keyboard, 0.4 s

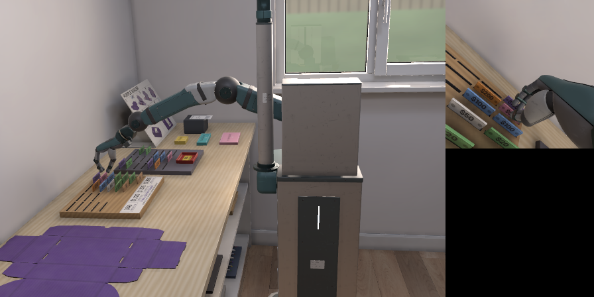R -479 624 1721, -17 99 3, -97 -17 14, 8, tips 15 35 124, 24 58 125, 7 58 126. Base. Camera 698, -1 31 95, 100 4 0

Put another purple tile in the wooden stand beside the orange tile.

B 111 0 0.0
